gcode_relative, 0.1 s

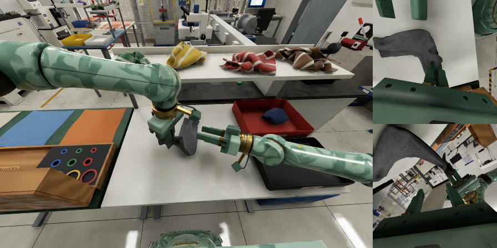R 440 -76 160, 43 90 -9, -79 42 44, 55. L 432 39 150, 0 0 -100, -83 56 0, 6. Base. Head -3 48. Camera 172 -4 505, 67 -3 -74, -5 -100 0

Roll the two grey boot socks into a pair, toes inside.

T1 G91 G1 X-1.9 Y0.4 Z3.8 A6.1 B9.0 C-0.1 S55.3
T2 G91 G1 X0.0 Y0.0 Z0.0 A0.0 B0.0 C0.0 S4.1
